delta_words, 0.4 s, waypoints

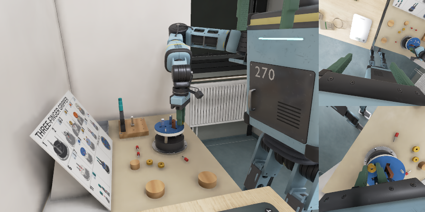R 79 361 823, 0 100 0, -44 0 -90, 24. L 207 -11 450, -1 100 0, -29 0 96, 110. Base. Camera 473, -1 33 94, 100 4 0

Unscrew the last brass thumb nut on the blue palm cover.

R right 0 ccw 40 close 8 L right 0 B500500500
